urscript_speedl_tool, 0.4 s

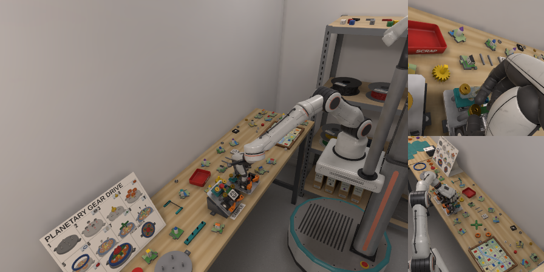R 114 935 1035, 1 100 0, -25 0 97, 9, tips 24 44 155, 25 88 157, 9 62 105, -14 57 93, -31 55 84. Base. Camera 1004, -4 54 84, 100 8 0

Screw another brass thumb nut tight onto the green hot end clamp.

speedl(in_tool([0.005, 0.002, 0.001, -0.01, 0.00, -0.96]), a=5)
rq_move(239)
set_thumb([0.000, 0.000, 0.000])
set_index([0.000, 0.000, 0.000])
set_middle([0.000, 0.000, 0.000])
set_ring([0.000, 0.000, 0.000])
set_little([0.000, 0.000, 0.000])
set_base([0.000, 0.000, 0.000])
